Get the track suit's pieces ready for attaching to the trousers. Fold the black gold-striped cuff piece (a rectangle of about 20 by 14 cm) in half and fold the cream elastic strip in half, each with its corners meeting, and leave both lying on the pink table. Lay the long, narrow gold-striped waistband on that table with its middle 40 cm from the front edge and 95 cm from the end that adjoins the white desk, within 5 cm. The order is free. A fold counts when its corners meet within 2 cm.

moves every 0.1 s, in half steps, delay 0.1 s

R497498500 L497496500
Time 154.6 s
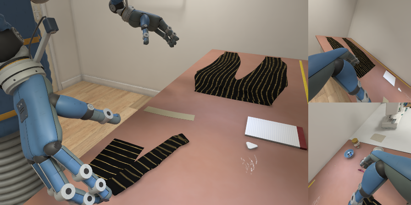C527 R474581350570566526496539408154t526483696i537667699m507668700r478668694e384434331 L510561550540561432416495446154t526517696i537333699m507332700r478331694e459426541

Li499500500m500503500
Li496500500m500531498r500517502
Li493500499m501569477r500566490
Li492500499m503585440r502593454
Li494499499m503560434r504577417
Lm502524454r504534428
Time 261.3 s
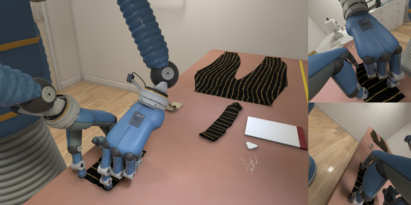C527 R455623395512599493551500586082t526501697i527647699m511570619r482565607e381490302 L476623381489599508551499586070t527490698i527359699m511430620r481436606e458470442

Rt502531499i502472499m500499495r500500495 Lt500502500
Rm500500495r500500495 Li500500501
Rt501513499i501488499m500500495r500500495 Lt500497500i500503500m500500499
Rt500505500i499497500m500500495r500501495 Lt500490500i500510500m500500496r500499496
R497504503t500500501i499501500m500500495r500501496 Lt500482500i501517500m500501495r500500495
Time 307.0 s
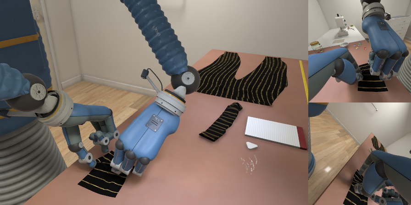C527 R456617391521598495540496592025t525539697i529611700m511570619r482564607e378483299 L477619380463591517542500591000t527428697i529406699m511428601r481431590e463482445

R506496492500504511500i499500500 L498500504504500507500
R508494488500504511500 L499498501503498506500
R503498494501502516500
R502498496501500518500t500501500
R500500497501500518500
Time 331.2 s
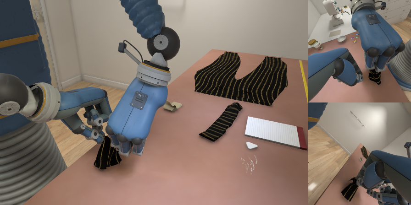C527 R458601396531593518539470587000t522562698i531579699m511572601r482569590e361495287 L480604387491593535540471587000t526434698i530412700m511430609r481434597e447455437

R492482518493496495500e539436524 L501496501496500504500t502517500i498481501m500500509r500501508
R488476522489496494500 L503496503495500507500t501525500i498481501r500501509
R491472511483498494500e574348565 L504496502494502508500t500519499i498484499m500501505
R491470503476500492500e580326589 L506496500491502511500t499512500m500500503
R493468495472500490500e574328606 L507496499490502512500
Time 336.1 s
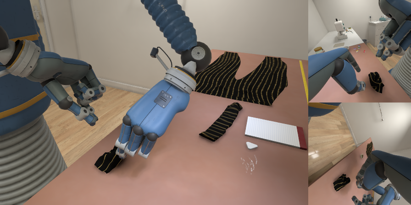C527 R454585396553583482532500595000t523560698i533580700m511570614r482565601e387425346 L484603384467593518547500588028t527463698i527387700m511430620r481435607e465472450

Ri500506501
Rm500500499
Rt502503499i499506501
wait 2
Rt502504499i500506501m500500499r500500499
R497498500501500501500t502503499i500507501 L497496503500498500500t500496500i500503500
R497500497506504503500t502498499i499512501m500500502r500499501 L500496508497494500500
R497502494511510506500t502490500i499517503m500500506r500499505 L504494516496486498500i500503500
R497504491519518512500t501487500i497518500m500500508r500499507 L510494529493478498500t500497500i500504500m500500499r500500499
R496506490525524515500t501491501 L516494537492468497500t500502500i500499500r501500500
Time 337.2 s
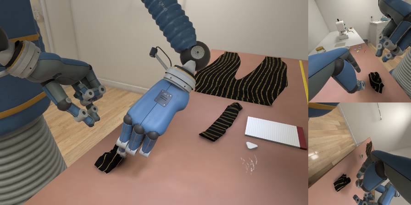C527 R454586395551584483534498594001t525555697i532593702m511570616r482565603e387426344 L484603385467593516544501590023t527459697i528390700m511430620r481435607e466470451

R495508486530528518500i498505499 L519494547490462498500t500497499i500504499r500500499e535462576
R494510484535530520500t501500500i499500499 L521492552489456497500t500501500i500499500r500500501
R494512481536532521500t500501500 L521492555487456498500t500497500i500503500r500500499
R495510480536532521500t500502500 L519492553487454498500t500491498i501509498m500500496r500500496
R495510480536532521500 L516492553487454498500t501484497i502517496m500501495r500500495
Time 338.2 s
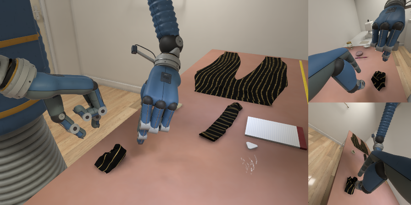C527 R451591390525597506569478569009t526551697i529600700m511570620r482565606e375445311 L491602399470594485493513599020t526457698i528392700m510430620r482435607e478454488

R499512484529526517500 L493500525496464496500
R499508487524522514500 L492498518500470497500
R497506491521518511500 L492498512502476496500e515540584
R497506491517516509500 L488498508503480497500e512538563
R499508493517516509500 L481496506503482497500e503512521
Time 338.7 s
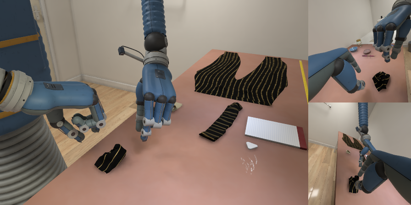C527 R451593388516596521582475551008t526551697i529601700m511570620r482565606e368457299 L491603403477595477470516594022t526458698i528391700m510430620r482435607e483460514

R499508493515516508500 L480498505503482497500e495482477
R499506493515516508500 L480500505504482496500e487460439
R497506491515516508500 L481500504506482495500e482454421
R497510494514520506500 L481502504509478495500e474448401
R500514494514530503500 L481502504510470493500e460436368
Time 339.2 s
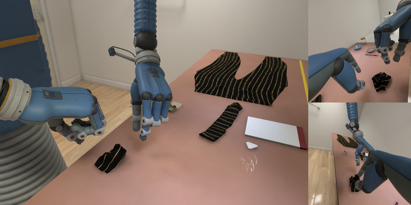C527 R451595387513595529589476540008t526551697i529601700m511570620r482565606e365463295 L489603404482595476458515590022t526458698i528391700m510430620r482435607e481455511

R500520494511540500500 L479504503512462492500i501500500
R500524494510548499500 L476506503513458491500
R500526494510552499500 L474506502515456489500
R504528496509552497500 L473508500516456488500
R507532499508552500500 L472508499516456488500i499500500
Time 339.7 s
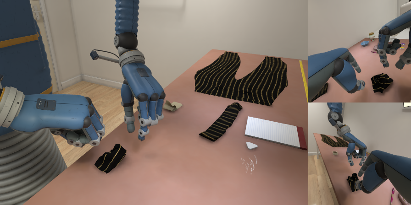C527 R452599386520592534596474515008t526551697i529601700m511570620r482565606e367467295 L486604405491597477439513578022t526458698i529391700m510430620r482435607e472443485

R508532500508552500500 L470508497516456488500
R510532502508552500500e554564526 L469510499515456489500
R511530503507552499500e553572527 L473510498515458489500e398500357
R510530505507552499500e551576529 L476512498513462491500e418510388
R508530503506548500500e550576530 L477514496512470492500e442516420
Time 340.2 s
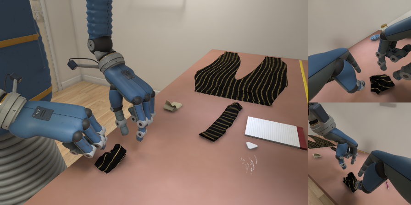C527 R454605386532590531594475477008t526551697i529601700m511570620r482565606e376477299 L482606405505599486418512556022t526458698i528391700m510430620r482435607e454438455

R507530505506542500500 L479522498507480493500e478528452
R507534505503530500500 L482532498504488496500e515542484
R504540504 L487542498501496499500e540552501
R504544504 L493544498e542552507
R501538501 L496538498
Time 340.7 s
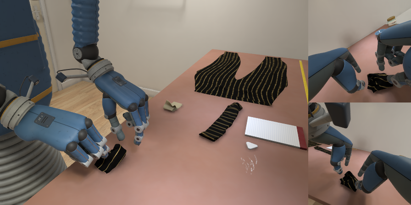C527 R456612386538589526586476455008t526551697i529601700m511570620r482565606e384490303 L479612405510599491412512547022t526458698i528391700m510430620r482435607e449443445

R499526501
hold
hold
R498498504500502500500
hold
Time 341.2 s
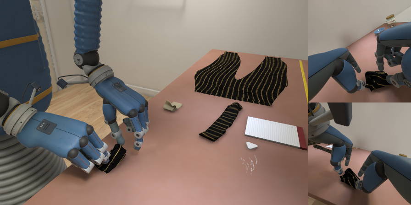C527 R456616385538589525586476455008t526551697i529601700m511570620r482565606e385494304 L479616405509599491413512547022t526458698i528391700m510430620r482435607e452448446

hold
R499496501500500500500
R499496501
R499498501 L499498501
R504502502 L497504497e511514503
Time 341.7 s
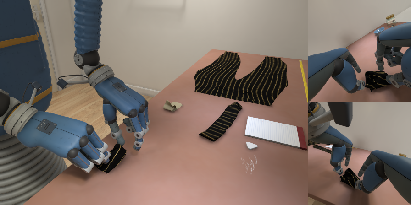C527 R456616385539589525586476454008t526551697i529601700m511570620r482565606e385495305 L479616405509599491413512547022t526458698i528391700m510430620r482435607e452448446

R510508502 L497512491e518524505
R511514500 L498518489e527534508
R511516500 L499522490e529536511
R506516500 L500520494e525534509
R501514501 L499520499e520528506
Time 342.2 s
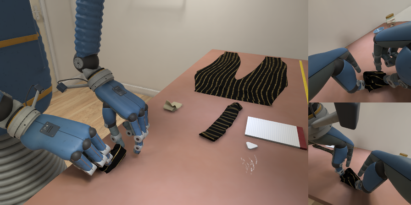C527 R458619385538589525586476454008t526551697i529601700m511570620r482565606e385496305 L479619403509599491413512547022t526458698i528391700m510430620r482435607e455451447

R499514501 L499516499e515528502
R499512501 L500514500
R499510501i500499500 L506510503
L515506508
L526504511
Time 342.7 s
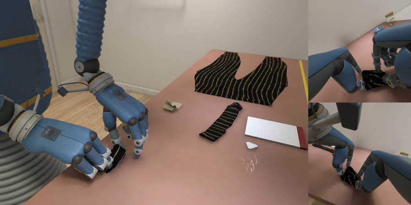C527 R458621385539589526586476454007t526552697i529600700m511570620r482565606e386498306 L479621402509599491413512547022t526459697i528391700m510430620r482435607e457455447

Rt500502500i500497499m500500499r500500499 L533504513i499501500
Rt501509498i502490497m500499495r500500496 L535504511
Rt501515496i502484495r500500495 L536504510t499499501
Rm500499495r500500495 L538504506
Rt500506499i500495499m500500495r500500495 L540504501
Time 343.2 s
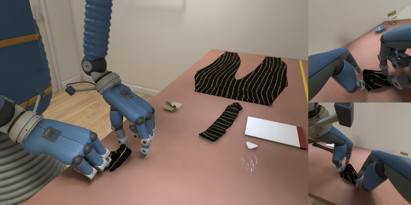C527 R458622385538589525586476454000t527561695i530590697m511569616r482565603e386499306 L484622403508599491412511547021t527458698i528392700m510431619r482435607e460455450

Rt499488503i498512504m500500504r500500505 L540504496m500499500
Rt499488503m500500504 L540504490t498500500
L539504486
Rt500495502m499501503 L537504484
Rt500495501 L535504481499498496500t499500500
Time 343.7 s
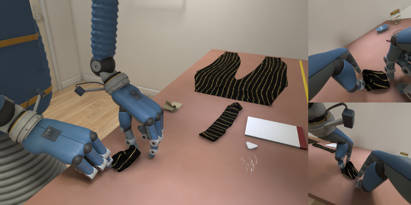C527 R458622385539589525586476454002t527555697i529598700m511569617r482565606e386499306 L492621402507599492412510547022t526458698i528392700m510430619r482435607e461454452

Rt499495501 L532504479
Rt499495501 L529504476
Rt499495501 L526504476
L522504474t501500500
Rt499494501 L519504471
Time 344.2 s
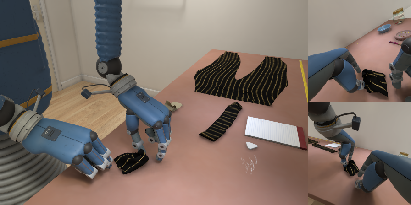C527 R458621385539589525586476454005t527554697i529598700m510570620r482565606e386498306 L498621398507599492412510546022t525459698i528392700m510430619r482435607e460455451

Rt499494502 L518504470t502499500
L515504469
L515504469t503499500
L512504472
Rt498494501 L508504479t503499500
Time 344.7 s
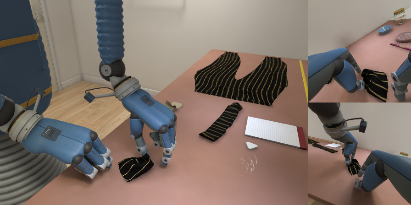C527 R459621385539589525586476454005t527553698i529598700m510570620r482565606e386498306 L501622392508599492412511546022t525458698i528392700m510430619r482435607e459456448

hold
Rt498493501
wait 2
Lt503501501
R497498503 L499498501
R496490501 L497488500497502500500
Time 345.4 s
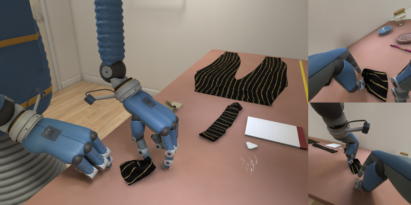C527 R459621385539589525586476454006t527552698i529598700m510570620r482565606e386498306 L503621390509599492412511546021t527457698i528392700m510430619r482435607e458457447

R494480500t498494501 L496482501494504503500t502501500
R496472498 L497482503487510507500
R499468499500498500500t499500500 L500484506478516512500t499500500
R504470502498498504500t501504499 L501490507471524519500t498500500e605538648
R514474506495498510500t501505499 L503494509465528524500e612556671
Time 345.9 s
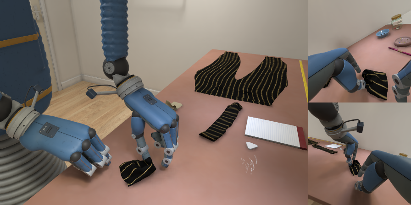C527 R458618385538589526586476454011t525547699i529598700m510570620r482565606e385495305 L502619389505599486414512550022t528458698i528392700m510430619r482435607e462456453

R524478511494496517500 L503496509462530527500e608572684
R528482512492496521500t501502500 L503496509461530525500e600594693
R532486514492496524500 L500498508461530525500e589610701
R531488515492496527500 L501500510462528524500
R532492514490496528500 L504500510468524521500
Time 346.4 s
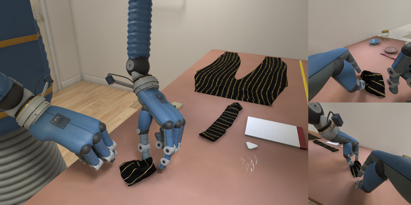C527 R462615386528593523589484457007t526552698i529598700m510570620r482565606e389485309 L501619388485593466424511564022t527458698i528392700m510430619r482435607e480466483

R533494515489494532500 L508502514472518517500i500501500
R536502518486494538500 L509506513e522620627
R537506520484492542500e548434584 L507510510487504507500e511590580
R537508520484492542500e564416637 L503516506
R533508518486494538500e560430638 L499516501
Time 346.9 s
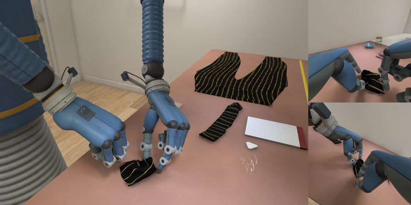C527 R467617389504599516592503461007t526552698i529598700m510570620r482565606e398470323 L501620389472585456430513570022t527458698i528392700m510430619r482435607e488486512

R526506517490494528500e553442631 L496512498
R518508511492498518500
R508512506
R503516500 Lt498501500
R499520499 Lt497501500
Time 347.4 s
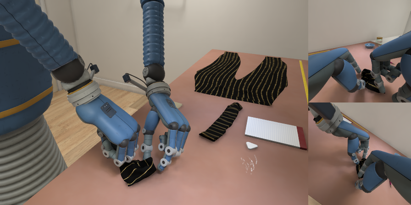C527 R471619391487598511592517463007t526552698i529598700m510570620r482565606e406460343 L501621389471585455430513570021t528458698i528392700m510430619r482435607e488490514

R496520501
R487514507
R478506515 Lt497501500
R470504520
R465504524 Lt497501500
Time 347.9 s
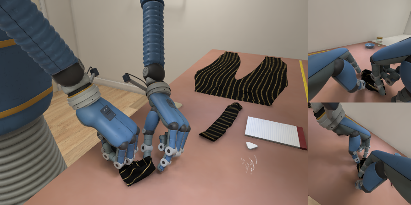C527 R470622392488599511592515463006t526552698i529598700m510570620r482565606e407462344 L501621389471585455430513570021t528458698i528392700m510430619r482435607e488490514

R464504523 Lt496501500
R462504524
R464504523
R464504523
R462504524e504512502
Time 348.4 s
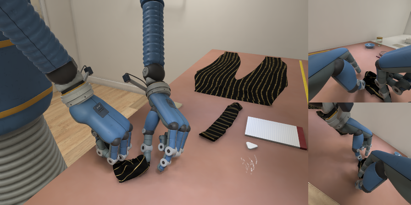C527 R465622396489599510592514463006t526552698i529598700m510570620r482565606e407463344 L501621389471585455430513570021t527458698i528392700m510430619r482435607e488490514

R464504523 Lt496501500
R462504524i499500501
R464504523
R464504523
R464506523
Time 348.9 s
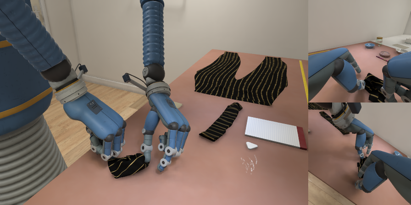C527 R460622400489599510592514463007t526552698i529599701m510570620r482565606e407463344 L501621389471585455429513570021t527458698i528392700m510430619r482435607e488490514

R465506521
R464506520
R462506521 Lt495501500
R462506521i500500499
R464506520
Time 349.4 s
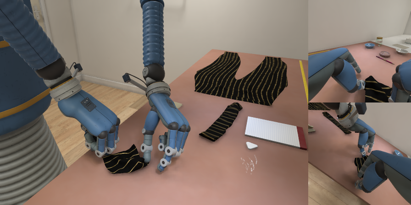C527 R454622404489599510592514463007t526551698i529598701m510570620r482565606e408464346 L501621389471584455429513570021t527458698i528392700m510430619r482435607e488490514

R464506520i500500499 Lt495502500
R464504520
R465504519
R467502520
R470502517e504512502
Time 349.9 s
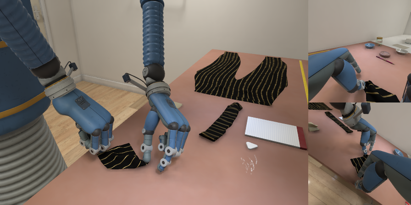C527 R449622407489599510592514463006t526551698i529597699m510570620r482565606e409464347 L501621389471584455429513570022t527458698i528392700m510430619r482435607e488490514

R477502513i499502501
hold
hold
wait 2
R493488501 L496488501
R490472498501498501500 L493472504500502497500
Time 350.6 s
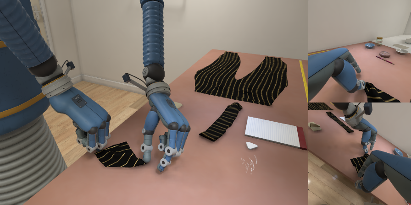C527 R446622409489599510592514463007t526551698i529599700m510570620r482565606e409465347 L501621389471584455429513570022t526458698i528392700m510430619r482435607e488490514

R489460488499490496500 L484458512506506495500
R488452473496480490500i500499500 L472448523512512489500t500501500
R485454457496470484500 L455446536522520485500t503499500
R479460445495464480500 L443448547529526481500t504499500
R478462438495460477500 L436452557533530480500
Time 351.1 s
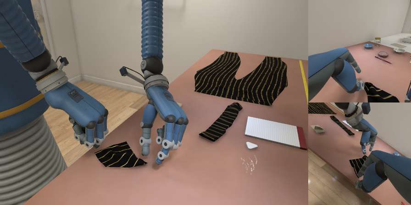C527 R445616406491599508595511470007t526552698i529598700m510570620r482565606e406459344 L499616392473587459433514573023t523459698i528392700m510430619r482435607e487479512

R476466435495458477500 L431456561536532480500
R476466435495458477500e437496397 L430466560536534480500
R476466435495458477500 L429474555537532482500
R478466435495458477500 L424488551536530483500
R480468437495456477500 L420498547532526484500
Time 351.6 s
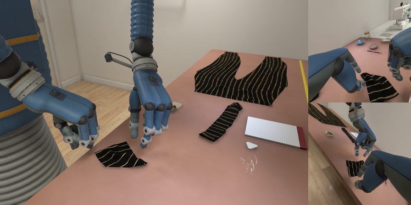C527 R442609394505600504600496496007t526552698i529598700m510570620r482565606e396457327 L488609404480596481449506586022t526459698i528392700m510430619r482435607e479453499

R483472437497456479500 L416510542530524486500
R485474440498456480500 L415520538527522485500
R488476443502456485500 L414528536526522487500
R491478443505454487500 L415532532526522487500
R494480443506452489500 L425532528523520490500
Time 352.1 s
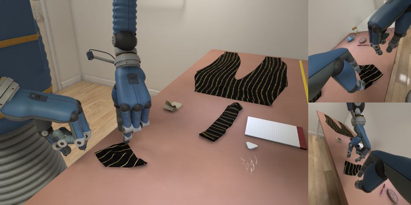C527 R441604384517598505596483523007t526552698i529598700m510570620r482565606e379456308 L475610412488599499461496592022t526459698i528392700m510430619r482435607e467440476

R495482445506452489500 L437526523519516491500
R496484446507452490500 L460516515513510493500m499500501
R499484446507454490500 L477508510i501500500
R499486446506458492500
R501488448505462490500 L496500504
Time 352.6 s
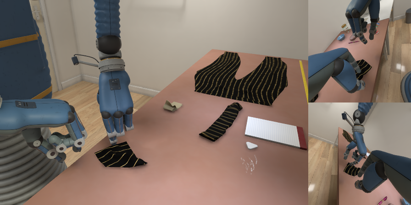C527 R440601376521597514582475551007t526552698i529598700m510570620r482565606e355464289 L463616417496599512470487595022t526459698i528392700m510430620r482435607e456439458

R499490452503468492500e362658434
R500492459505476493500
R498492469503484494500
hold
Lm499500500
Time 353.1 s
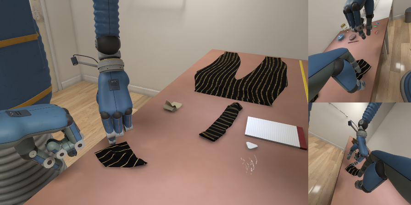C527 R440599367520596521566471569007t526552698i529598700m510570620r482565606e332487277 L463616417496599513471486595022t526459698i529392700m510430620r482435607e456439457

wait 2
Li500500499m499500500
L499498501
Li500499500m499500500
Li501499500m499500500
R501496504 Lm498500500
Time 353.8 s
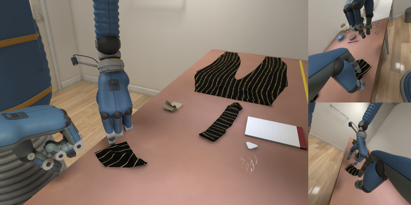C527 R440599366521595523565469570007t526552698i529598700m510570620r482565606e329491276 L463616417496599513471486595022t526459698i530393700m508430620r482435607e456439457

Li501500500
Li501499500
Li501499500
Li501499500m499500500
hold
Li501499500m498500500
L499500501
L493510501
L487520498
L486526497i500500501m499500500
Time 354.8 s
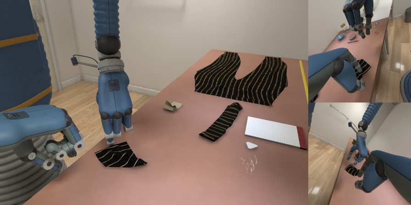C527 R440599366521595523565469570007t526552698i529598700m510570620r482565606e329491276 L462616417496599513471486595022t526459698i535392700m505430620r482435607e456439457

L489528497
L492526500m499500500
R498496504 L496522501m501500500
Li498501499
Li496500500m502500500
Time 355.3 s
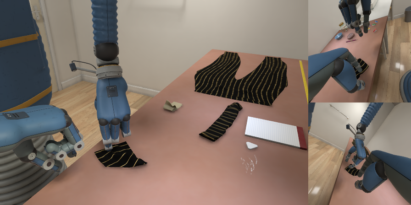C527 R440599366521595523565469570007t526552698i529598700m510570620r482565606e329491276 L461621416496599513471486595022t526459698i536392700m505430620r482435607e456444453

Li495499500m502500500
Li494498500
Li495497500m501499501
Li495497501m501499501
Li494496501
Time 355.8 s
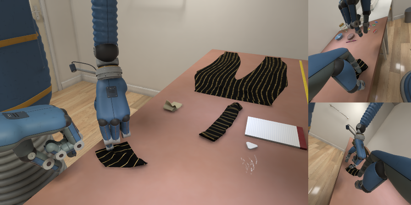C527 R440599366521595523565469570007t526552698i529598700m510570620r482565606e330491276 L460622416496599512471487595021t526459698i530394699m508431619r482435607e457445453

L501506507503500500500i494496501m501499501
L504504513503504500500i494496501
L509504522503508500500i494495501
L516504532503512500500m501499500
L520506539503514500500i494496500
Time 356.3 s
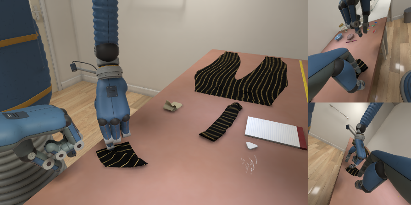C527 R440599366521595523565469570007t526552698i529598700m510570620r482565606e330491276 L461621416496599512473488595021t526459698i528393700m509430619r482435607e458444455

L524506543503516500500
L524506546504516499500
L525506548504516499500i495500499
L525506548506516500500i495501499
L527506546504518502500i495502499
